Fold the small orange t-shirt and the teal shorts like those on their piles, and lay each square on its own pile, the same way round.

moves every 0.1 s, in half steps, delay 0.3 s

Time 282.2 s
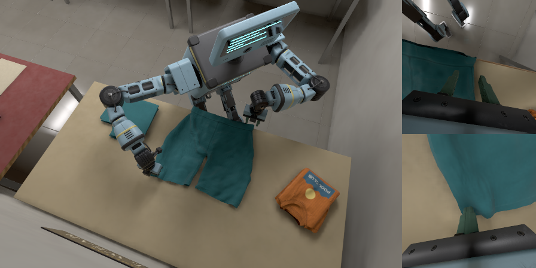C563 R424811348500600500594500465000e387729409 L555792410500600500594500466046e628746433

R494504502
R488502504
R482504504
R478502504
R476502506
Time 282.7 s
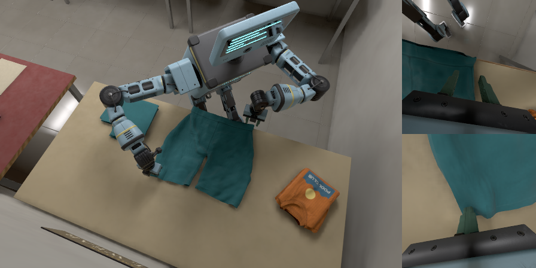C563 R424812348500600500594500466000e387728409 L555792410500600500594500466046e628746433

R474502506
R474502506
R474504506
R476504506
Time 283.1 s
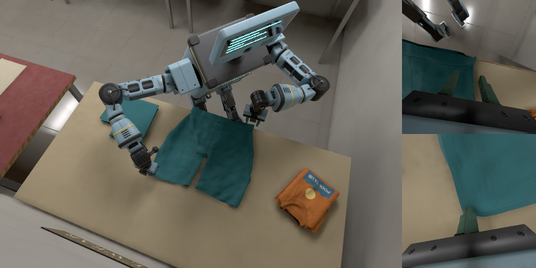C563 R419812349500600500594500466000e386727411 L555792410500600500594500466046e628746433

R480502504
R482504504
R488504502
hold
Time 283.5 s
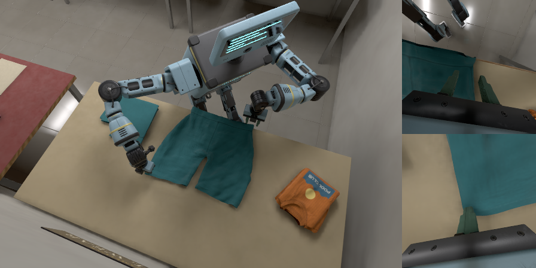C563 R414812351501600500594499465000e386724414 L555792410500600500594500466046e628746433

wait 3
R496504502
R492504504
R488504506
R484504508
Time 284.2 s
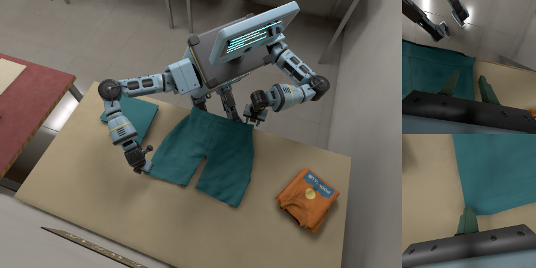C563 R413812351500600500594499465000e386724415 L555792410500600500594500466046e628746433

R484504508
R484504508
R488504506
R492504504
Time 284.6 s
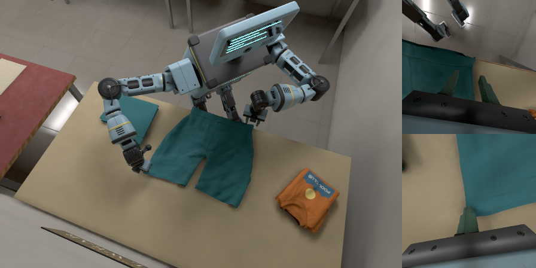C563 R410812352501600500594499465000e386723416 L555792410500600500594500466046e628746433

hold
hold
hold
hold
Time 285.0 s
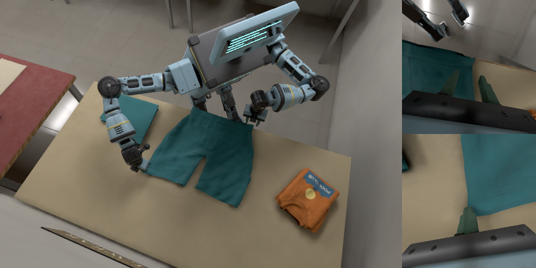C563 R409812353501600500594499466000e385722418 L555792410500600500594500466046e628746433

R498484500 L500504498
R500462500502500502510 L500510496
R516442496500500502509 L502514496
R534434489500500502514 L502514498
R556448481 L502510498
R576468473502500500511 L500506498
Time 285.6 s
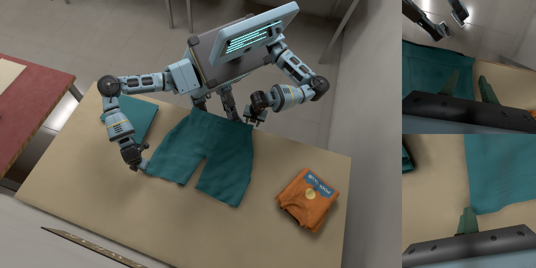C563 R408808353500600500594500465003e385721419 L555793409500600500594500466046e628747433

R583478469 L500504500
R585482469500500500506 L500504500
R586484471
R588486470500500500506 L500502500
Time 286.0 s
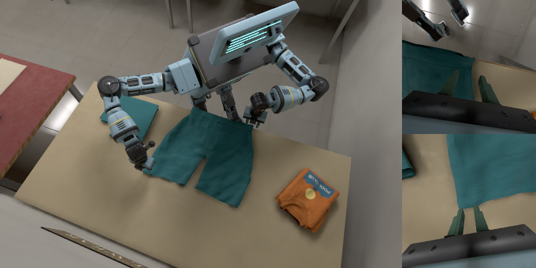C563 R420797349499600500594501465023e386722415 L556795409500600500594500466046e628748433

R587486468 L500504500
R585488469500500498506
R586490471 L500502500
R588492470500500500506e557552431 L500502500
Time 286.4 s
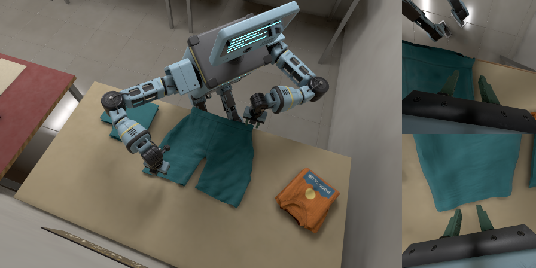C563 R439793342499600501594501465035e390733401 L556796409500600500594500466046e628748433

R587492468 L500504500
R587494468 L500504500
R586500471 L500504500
R585502469 L500504500
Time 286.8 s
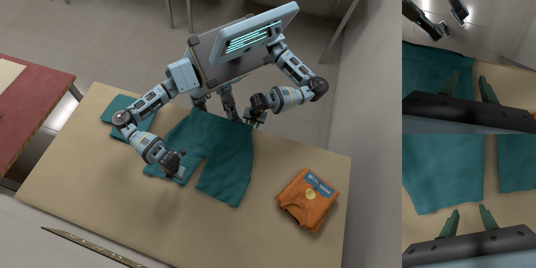C563 R458791335499600501594501465047e401746385 L555797409500600500594500466046e628749433

R587504468e577514451
R588506470e575502457 L500504500
R588508470e575494461 L500504500
R588512470e575490465 L500504500
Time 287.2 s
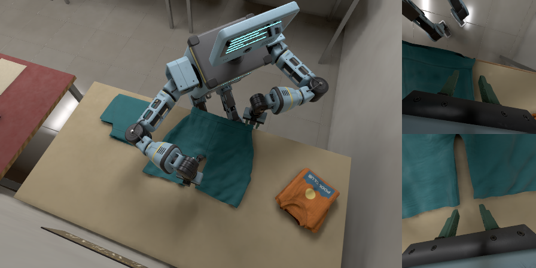C563 R477790328499600501594501465047e418754372 L555797409500600500594500466046e628749433

R585514469 L500504500
R585514469 L500504500
R586518471
R584522471 L500504500
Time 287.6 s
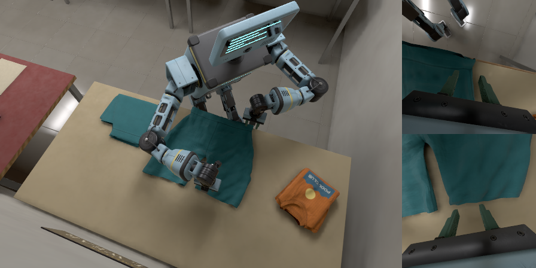C563 R497792321499600501594501465047e435753363 L555798409500600500594500466046e628750433

R578522473
R568522477 L500502500
R550518483 L500502500
R532512487
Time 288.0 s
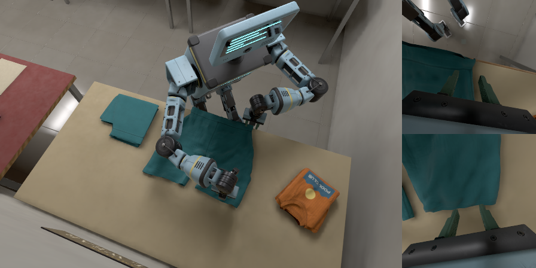C563 R515796314499600501594501465047e454754358 L555799409500600500594500466046e628750433

R516506494
hold
hold
hold
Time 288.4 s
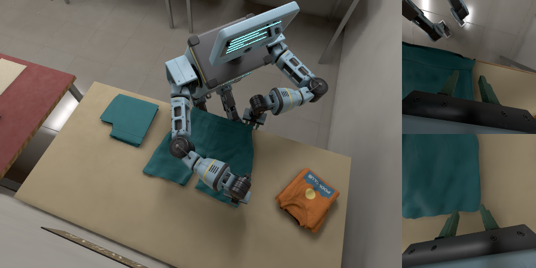C563 R526800310499600500594501465047e468754357 L556800409500600500594500466046e628751433

R502508498 L500508500
R504516496 L500518502
R506526496 L500528504
R508532496500500498500 L500532504500500502500
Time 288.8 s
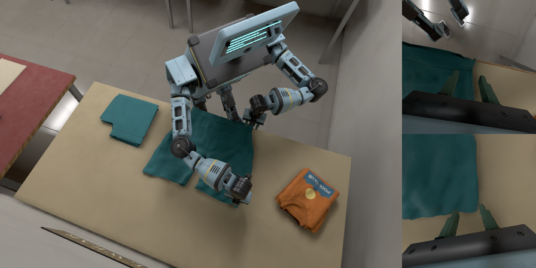C563 R528800310499600500594501465047e468754357 L555800409500600500594500466046e628751433

R508536494 L500536504
R506532494 L500534504
R506524496 L500526504
R504516498 L500516502
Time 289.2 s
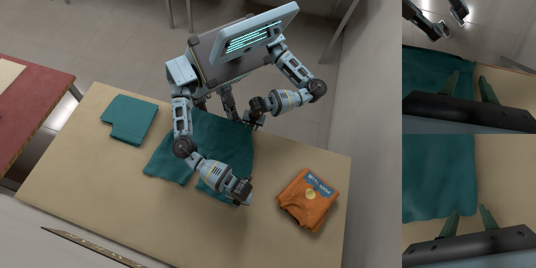C563 R529805309500600500594500465047e470756358 L555805410500600500594500466046e629754434

R502508498 L500508502
hold
hold
hold
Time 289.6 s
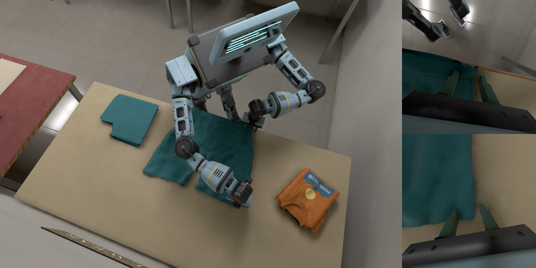C563 R530811308500600500594500466047e472758358 L555811410499600500594501466046e629758435

R500502500 L500502500
R500504500 L500504500
R500508500 L500506500
R500508500 L500506500
R500506500
R500508500502500500495 L500506500500500500495
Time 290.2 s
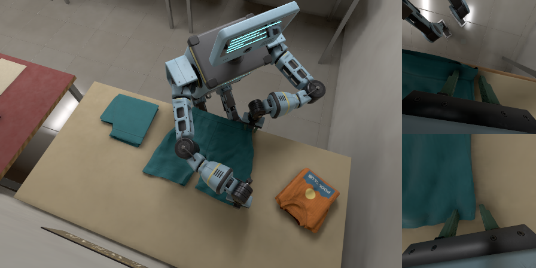C563 R530812308500600500594500465047e472758359 L555812411499600500594501466046e629758436

hold
L500504500
hold
R502506500500500498492 L502506498500500498493
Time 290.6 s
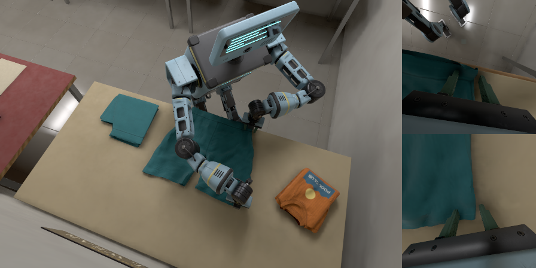C563 R530812308500600500594500465042e473758359 L555812411499600500594501466044e629758436

hold
R502508500
L502504498
R502508500500498500493 L502504498500500498493
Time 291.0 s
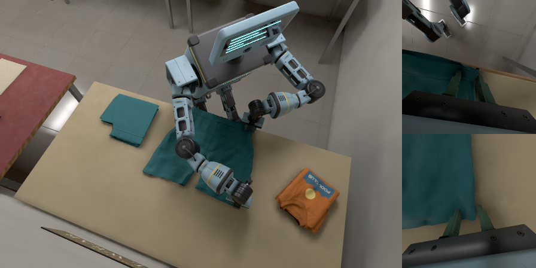C563 R530812308500600501594501465034e473758359 L555812411499600500594501466034e629758436

hold
R502506500500500498500
L504506498
R502508500500500498492 L504506498500500500492
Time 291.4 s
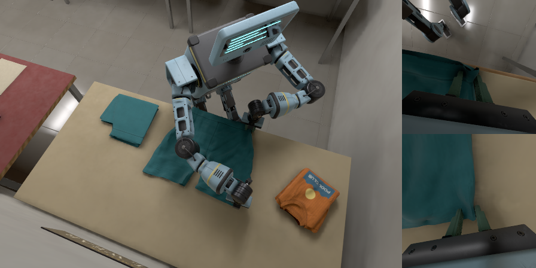C563 R530812308499600500594501466028e473758359 L555812411499600500594501465028e629758436

hold
R500508500500500500493 L502504500500500498493
L502506500
R500508500502500500494 L504506500500500498494
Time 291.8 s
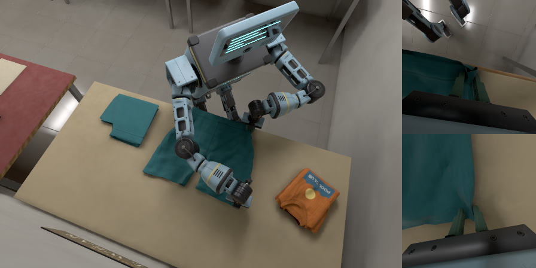C563 R530812308500600500594500466021e472758359 L555812411499600500594501465021e629758436

hold
R498508500502500500495 L504506498
R498508502500500500495
hold
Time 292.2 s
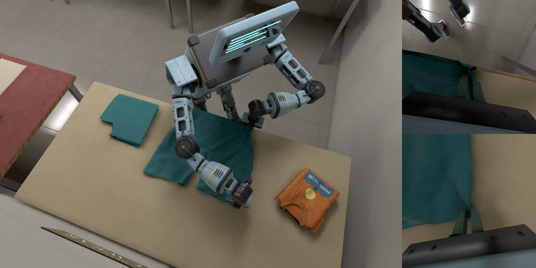C563 R530812308501600500594500466010e472758359 L555812411499600500594501465008e629758436

R500510502
hold
hold
hold
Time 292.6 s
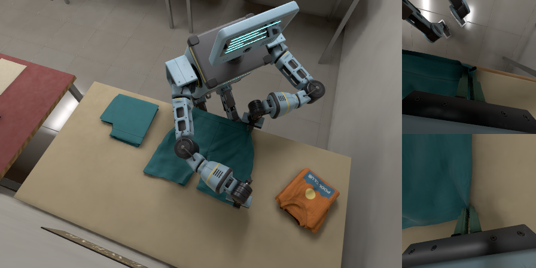C563 R530811308501600499594499465006e472758359 L555812411499600500594501465007e629758436

hold
hold
hold
hold
hold
R502508502
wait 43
L504504498
R502506504 L502502498500498498500
R502506504502500502500
R502504504 L502500500
hold
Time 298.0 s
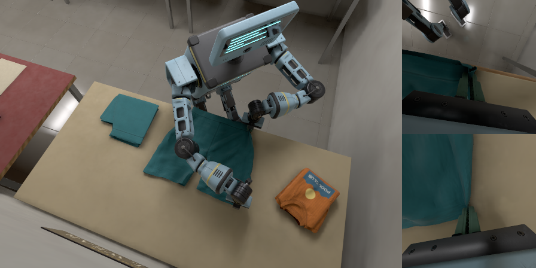C563 R530812308500600500594499465003e472758359 L555812411499600500594501465007e629758436

L502502498500500498495
hold
hold
hold
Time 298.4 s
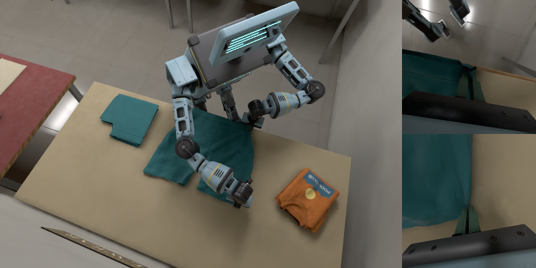C563 R530812308500600500594501465003e472758359 L555812411500600500594500466007e628758435

hold
R500488500 L502492500
R500470500 L500480502
R500448500500498498500 L496466504
R498432502 L492456504
R496424500 L488452504
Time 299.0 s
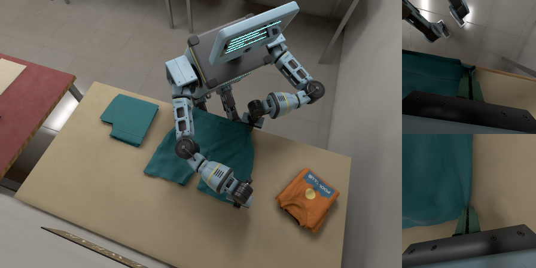C563 R530811308499600501594501465003e472758358 L555811410500600500594500466004e628758435

R494426502 L484454508500500502500
R490428504 L480454508
R484430506 L476454508500500500500
R480434508 L472456510e478468478
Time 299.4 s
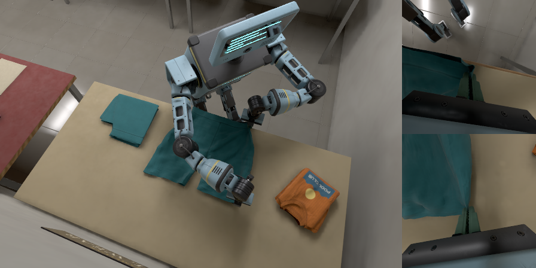C563 R530797308501600500594500466003e471752357 L554802411500600500594500466004e627753433

R480444508e480464496 L472462510e480458480
R486458506e482464498 L478472508e484458486
R490472504e486474498 L486482506e488468492
R494486502 L494492502e494484496
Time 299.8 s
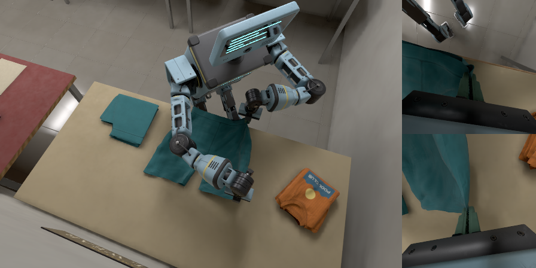C563 R527782310500600500594500466003e468745356 L548792413500600500594500466004e623748429

L498498500
hold
hold
hold
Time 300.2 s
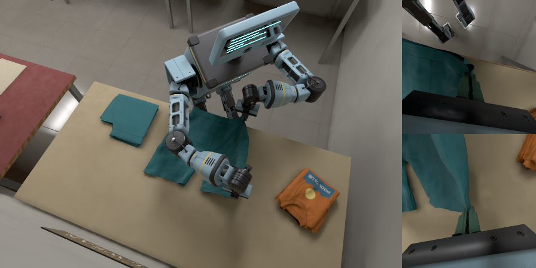C563 R524775311500600501594500466003e465739356 L545788414500600500594500466004e621741427

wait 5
B495497494
B485490484
B474483473
B464477463
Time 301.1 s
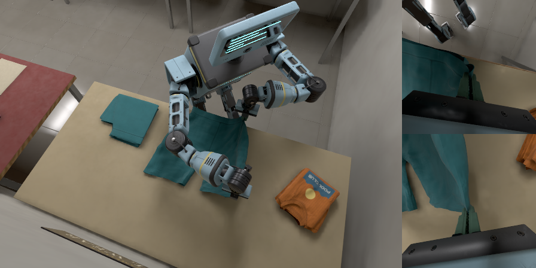C563 R524775311500600501594500466003e465739356 L545788414500600500594500466004e621741427

B457473455
B453471451
B452470450
B454471452
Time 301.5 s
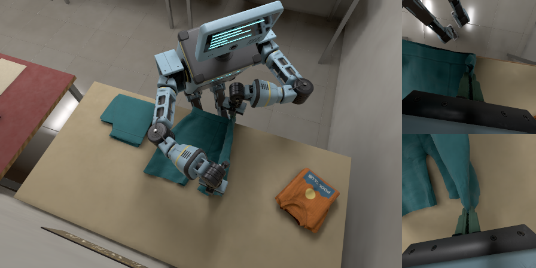C563 R500775316500600501591500459003e445739366 L529788418500600500591500459004e606741425

B459474457
B466479465
B476485474
B487492485
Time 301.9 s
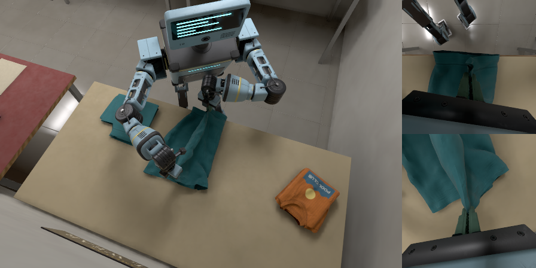C563 R449775336501600500583500444003e407739391 L494788431500600500583500444004e575741425

hold
hold
hold
hold
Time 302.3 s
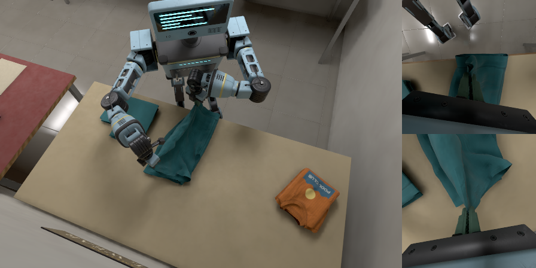C563 R430775346501600500579499439003e388739407 L481787439500600500579499439004e558741427

hold
hold
hold
hold
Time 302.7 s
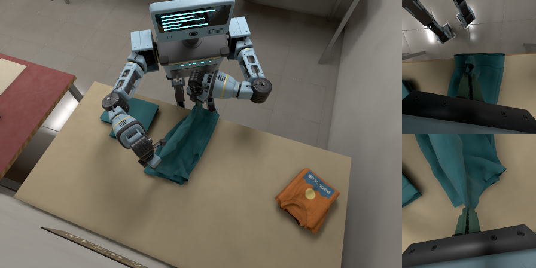C563 R431775345501600501579500439003e388739407 L482788438500600500579500439004e558741426

hold
R510490498496496496500 L506492498500496500500
R522478492492490494500 L514482496500490500500
R534464487488484490500 L522474492500484500500
R544456485484480486500 L530468489500480500500
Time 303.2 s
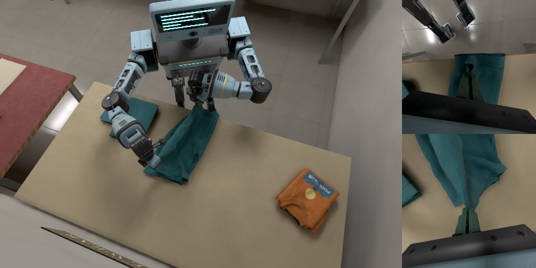C563 R430775346501600501579500439003e388739407 L482788438500600500579500439004e558741427

R550456483482478484500 L534468487500478500500
R554458483482478484500 L534470487500478500500
R554460483482478484500 L536470487500478500500
R556464481482480486500 L538472487500480500500
